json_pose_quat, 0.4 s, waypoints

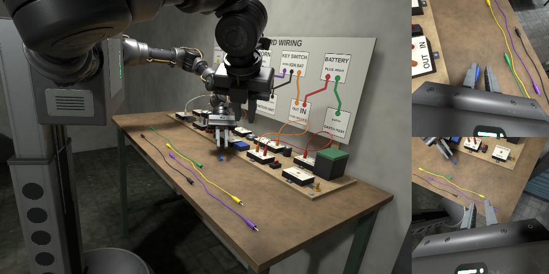R 468 -346 274, 26 46 -85, 87 -50 0, 20. L 510 16 62, -6 -69 -72, -100 8 0, 20. Base. Camera 287 -895 415, 16 93 -33, 99 -15 6
{"right": {"position": [0.468, -0.346, 0.274], "rotation": [0.140, -0.832, -0.480, -0.239], "gripper": 0.020}, "left": {"position": [0.510, 0.016, 0.062], "rotation": [0.275, 0.629, -0.681, 0.254], "gripper": 0.020}, "base": [0.000, 0.000, 0.000]}

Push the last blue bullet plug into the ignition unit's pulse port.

{"right": {"position": [0.467, -0.346, 0.273]}, "left": {"position": [0.511, 0.019, 0.018], "rotation": [0.276, 0.624, -0.686, 0.252]}}
